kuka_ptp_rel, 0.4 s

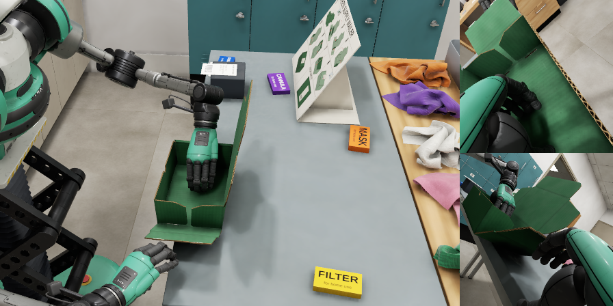R joints -1 29 22 94 110 -78 -82, 438 -291 839, 34 61 -72, 36 62 70, 58, tips 15 11 125, 21 83 125, 4 84 125, -12 85 122, -27 84 111. L joints 49 28 -45 90 77 -78 -53, 483 44 817, 0 -1 -100, 4 100 -1, 53, tips 15 -13 124, 20 -78 125, 4 -83 125, -12 -83 121, -27 -86 110. Torso joints 236. Base. Camera 638 -1042 1719, -5 80 -60, 100 8 2

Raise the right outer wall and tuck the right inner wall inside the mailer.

R: PTP_REL {A1 1.05, A2 0.15, A3 -3.88, A4 5.05, A5 -0.78, A6 2.44, A7 3.77}
R: GRIP(60.3)
R: SET_little({little_x 0.5, little_y -1.0, little_z 0.7})
L: PTP_REL {A1 0.10, A2 0.02, A3 0.03, A4 0.14, A5 0.00, A6 -0.09, A7 0.14}
L: GRIP(55.1)
SET_torso({t1 -0.9})
